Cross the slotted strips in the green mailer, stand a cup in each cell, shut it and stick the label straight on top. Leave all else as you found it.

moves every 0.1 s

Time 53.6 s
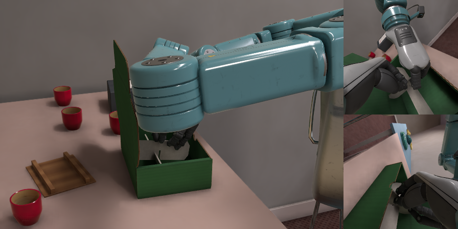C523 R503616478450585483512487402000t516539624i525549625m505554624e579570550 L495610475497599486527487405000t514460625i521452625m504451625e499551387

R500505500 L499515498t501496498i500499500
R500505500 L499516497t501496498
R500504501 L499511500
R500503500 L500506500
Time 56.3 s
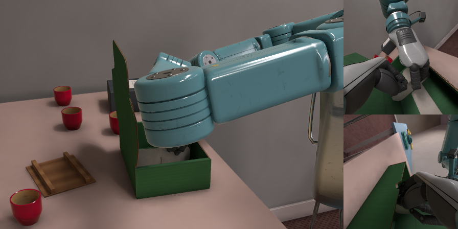C523 R503619478450585483512487402000t517539624i525549625m504554625e579572550 L495613476495600499527500404000t514462624i521453625m504451625e502553381

L500500500i501497500
L500501500t501498499i501494501m500498500
L499502500t500503500i502487502m500493500
L499505500t500509501i501488501m500488501
L499508500i500484502m500488501
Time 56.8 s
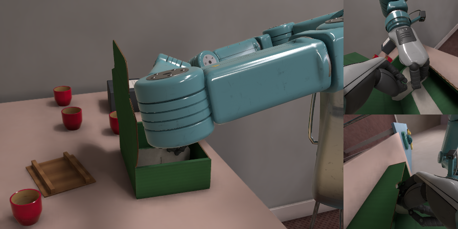C523 R503619478450585483512487402000t517539624i525549625m504554625e579572550 L494614476495600498527500404004t514465624i523445627m504445625e502554381

L500509500t501506501i499487500
L500510500i499494499
L500508500i499500499
L500505500i500502499
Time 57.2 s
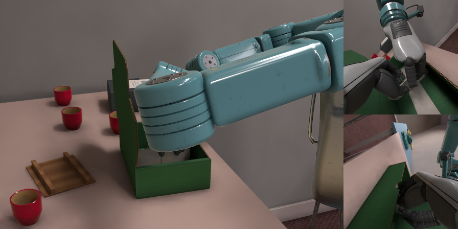C523 R503619478450585483512487402000t517539624i525549625m504554625e579572550 L494618476495600498527500404019t514470625i521435626m504437626e502555382

Rt507521491 L500502500
Lt500499500
Lt501499500i500501500
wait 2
Lt500496500i499505500m500504500
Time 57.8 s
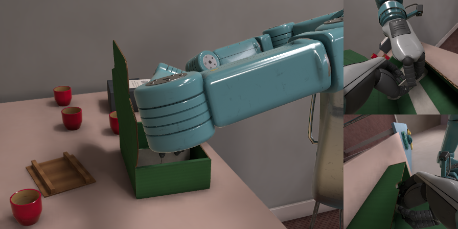C523 R503619478450585483512487402000t517539624i525549625m504554625e579572550 L494618476495600499527500404018t515470625i522437626m504437626e502555382

Lt500494500i499506500m500506500
Li500507500
Lt500495500i500507500m500506500
Lt500495500i500507500m500506500
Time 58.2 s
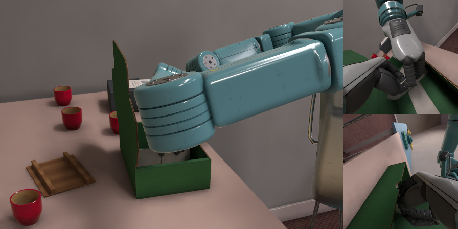C523 R503619478450585483512487402000t517539624i525549625m504554625e579572550 L494618476495600499527500404006t515464625i521443626m504443626e502555382

Lt500495499i500505499m500506499
Lt500495500i500502499
L500501500t500493498i500507498
Lt501484494i499514495m500505497
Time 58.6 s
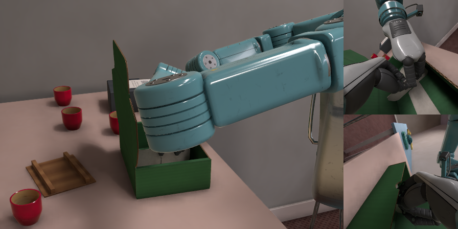C523 R503619478450585483512487402000t517539624i525549625m504554625e579572550 L494618476495600499527500404000t515461625i521446626m504447626e502555382

Lt503476488i498520491m500509495
Lt503475488
hold
Rt507520492
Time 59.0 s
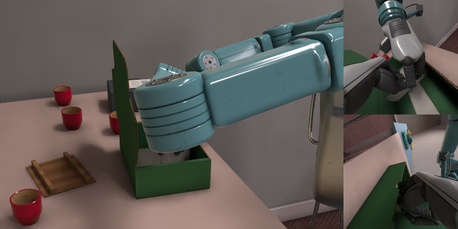C523 R503619478450585483512487402000t517539624i525549625m504554625e579572550 L495618476495600499527500404000t515460624i520448626m503448625e502556382

Rt503510497i496493497m500497499
Rt500499500i500501500m500501500
hold
Rt501499500i501502500m500502500
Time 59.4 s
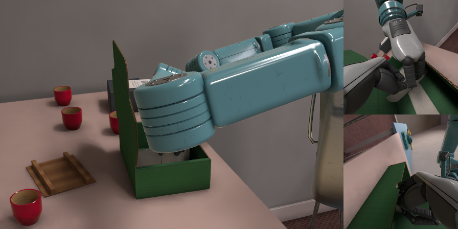C523 R503619478450585483512487402002t516536625i525551625m504556625e579572550 L494618476495600499527500404000t515460624i520448626m503448625e502556382

Rt501499500i501502500m500502500
Rt501497500i501505500m500504500
Rt500490499i501513500m500509500
Rt499486499i500517500m500514500
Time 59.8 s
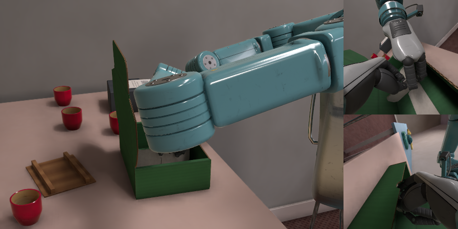C523 R503620478450585483512487402015t516531624i526559625m504562625e579572549 L494618476495600499527500404000t515460624i520448626m503448625e502556382

Rt499483500i498519501m500517501
Rt499483500i496519500m500518500
Rt499484500i496518500m500517500
Rm500510500
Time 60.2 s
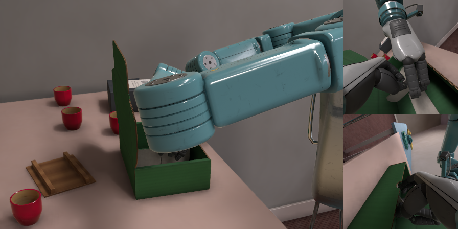C523 R503619478450585483512487402053t515513624i523580625m504582625e579572549 L494618476495600499527500404000t515460624i520448626m503448625e502556382

hold
hold
hold
hold
R500499500i499500500e499495501
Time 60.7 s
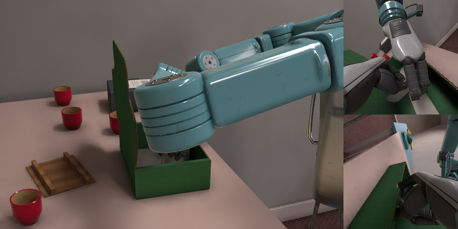C523 R503619478450585483512487402064t515507624i522586625m504586625e579572549 L494618476495600499527500404000t515460624i520448626m503448625e502556382

R501498501
R503494501 L500500500
R506490502
R507486504500501499500 L500498499
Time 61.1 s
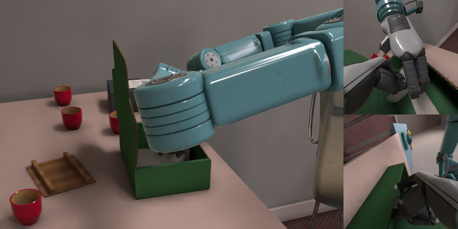C523 R504617478450585483512487402064t515507624i521586625m504586625e579570551 L494618476495600499527500404000t515460624i520448626m503448625e502555382

R507485507500503498500 L501497497
R506485512499507497500 L502495494t502476489i499519491
R504486517498512496500 L503494491
R503487521497515494500 L503493486499499500500
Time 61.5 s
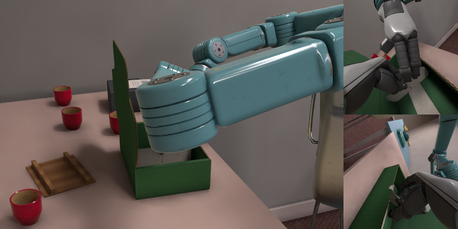C523 R506612482452586486504486401064t515507624i521586625m504586625e582565558 L495617474495600499527500404000t515460624i521448626m503448625e503554379

R503487523497517493500 L505492483
R501489520497518493500e507480515 L505490483498500500500
R497492514497519493500 L504487485497501499500
R494495509497521492500 L503483488496500499500
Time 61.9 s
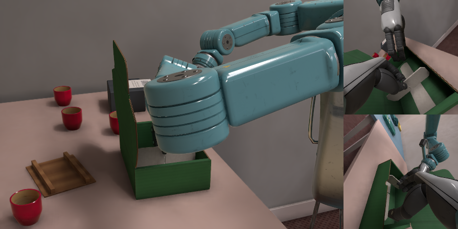C523 R507606491458591494475482405064t515507624i521586625m504586625e585557564 L497612467495600496527497404000t514460624i522449626m503448625e506551373

R492497506496522491500 L502478492496500499500
R492497504496523491500 L502476494495500498500
R492497504496523491500 L501476494495500498500
R491498503496523491500 L501476494495500499500
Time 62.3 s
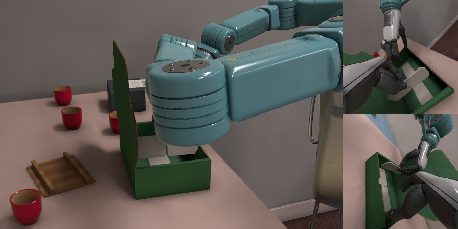C523 R504605494468595501447483417064t515507624i521586625m504586625e583554563 L498604463497599490527491404000t514460624i522449626m503448625e506548372

R490500501496523491500 L501477494495500499500e498489502
R489504495497523492500 L501481496496500499500
R488509489497523492500 L501487498497500499500
R487511484496523492500 L501493498
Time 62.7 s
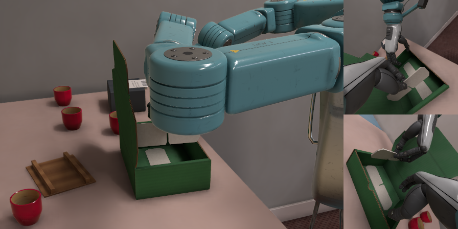C523 R500607492483598505419488443064t515507624i521586625m504586625e578556556 L498595461499599484527485405000t514460624i522449626m503448625e506544373

R487511483496523492500 L500497499
R489513484497520492500
R490515486498516494500e488505474
R493519488498511496500e492507479
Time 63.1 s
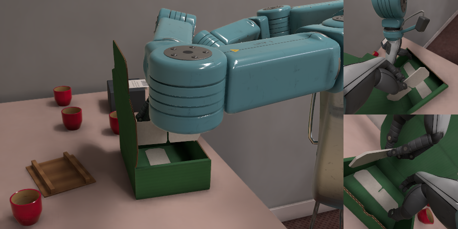C523 R495613486495600503405496469064t515507624i521586625m504586625e572559544 L498594461499599483527484405000t514460624i522449626m503448625e506544373

R496522489499507498500e496514483
R497521491e499519486
R498517493500502500500e501517489
R499510496e501511493
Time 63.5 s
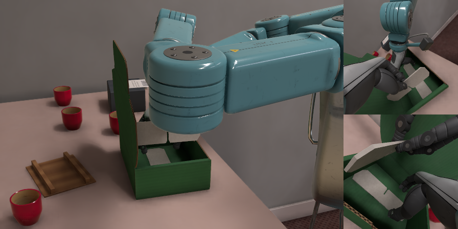C523 R494621482498600502403498476064t515507624i521586625m504586625e571565538 L498594461499599483527484405000t514460624i522449626m503448625e506544373

R500505499
hold
Lt504475489
hold
R500502500
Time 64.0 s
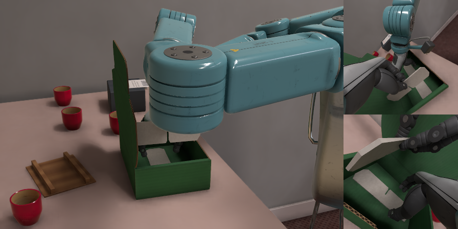C523 R494622482497600502403498477064t515507624i521586625m504586625e571567537 L498594461499599483527484405000t515460624i522449626m503448625e506544373

R499508500499500500500
R499513500498500499500
R499513500
R500510500
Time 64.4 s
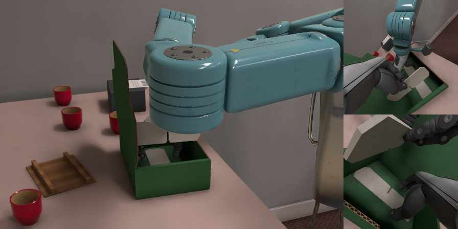C523 R494626482498600501403498477064t515507624i521586625m504586625e571569537 L498594461499599483527484405000t515460624i522449626m503448625e506544373

R500507500
R500504500
R500502500
hold
Rt501501501
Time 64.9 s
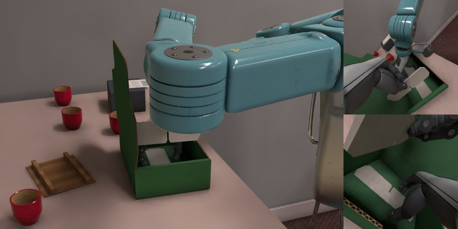C523 R494628481498600501403499477064t515507624i521586625m504586625e572570536 L499594461499599483527484405000t515460624i522449626m503448625e506544373

hold
Rt501502501i500499500m500499500
Rt501505500i500494500m500495500
R500502500t501504500
R499502500i500495500m500495500
Rt500505500i500495500m500495500
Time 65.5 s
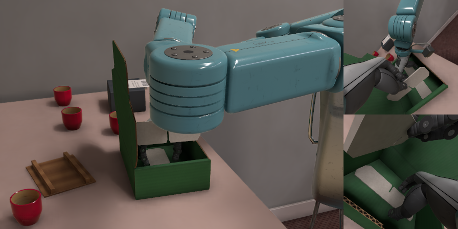C523 R494628481499600501403499477058t515508624i521581625m504581625e571570536 L499594461499599483527484405000t515460624i522449626m503448625e506544373

Ri500495500m500495500
Ri500495500m500495500
Rt500505500i500496500m500495500
Rt500505500i500496500m500495500
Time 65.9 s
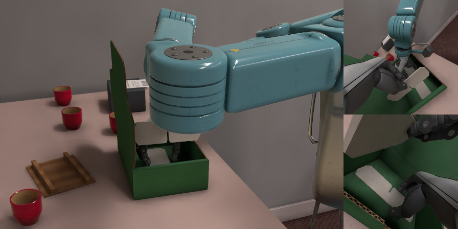C523 R493628481499600501403499477048t515512624i521575625m504575626e571570536 L499594461499599483527484405000t515460624i522449626m503448625e506544373

Rt500505500i500496500m500495500
Rt500505500i500496500m500495500
Rt500505500i500496500m500495500
Rt501500500i500496500m500500499
Ri500495500
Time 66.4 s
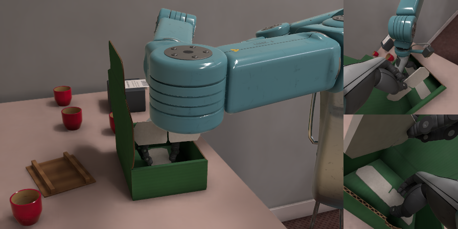C523 R493628481498600501403499477041t515514625i521570625m504570626e571570536 L499594461499599483527484405000t515460624i522449626m503448625e506544373

R501500501i500495500
R501498501t500501500i500494500
R500496500i500494500
R500494500i500494500m500501501
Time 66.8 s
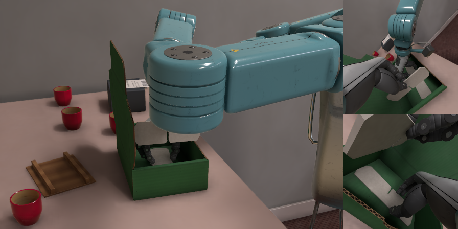C523 R494627482498600501403498477039t515514624i521565626m504571625e571570536 L498594461499599483527484405000t515460624i522449626m503448625e506544373

R500493500i500494500
R500493500i500494500
Ri500493500
Ri500493500
